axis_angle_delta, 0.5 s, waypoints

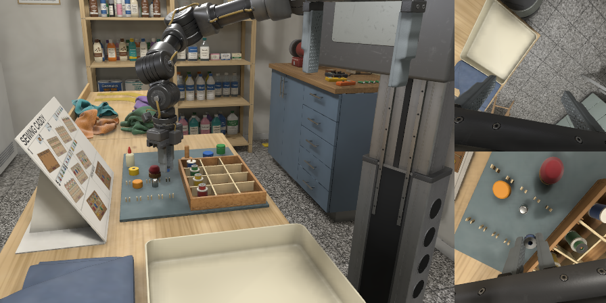R 435 -420 82, 1 0 -100, -91 -41 0, 19. L 539 245 445, 0 0 -100, 0 100 0, 110. Base. Camera 928 524 505, -57 -75 -34, -80 60 1

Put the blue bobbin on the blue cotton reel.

right position: -10.3 -5.3 0.5; rotation: 0.40 0.92 -0.03 0.3; gripper: 0.0
left position: 0.0 0.0 0.0; rotation: 0.34 -0.91 -0.25 0.1
base: 0.0 0.0 0.0
